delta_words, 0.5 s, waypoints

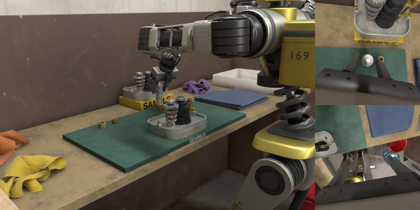R 363 89 1241, 0 100 0, 72 0 70, 110. L -3 317 1321, -27 87 42, 84 0 54, 47. Base. Camera 1228, -1 28 96, 100 3 0

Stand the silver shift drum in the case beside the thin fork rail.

R right 0 L down 1 close 40 B500500500
